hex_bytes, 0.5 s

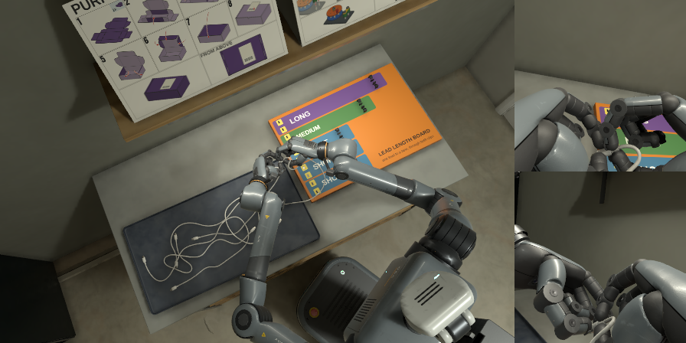R 11 1339 442, -69 68 -24, -67 -50 55, 0, tips 17 36 107, 25 53 107, 6 44 68, -13 40 60. L 9 1347 437, 71 61 34, 55 -19 -81, 0, tips 18 -35 106, 25 -55 109, 6 -45 64, -14 -43 56. Base. Camera 1508, -5 96 29, 100 5 0

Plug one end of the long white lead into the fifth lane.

800800800800800800FFF80581C7F27FF7ED7F08008017DB7FF80D7E9800800800800800800FEA7EE85581480D76588A800800800800800800800800800
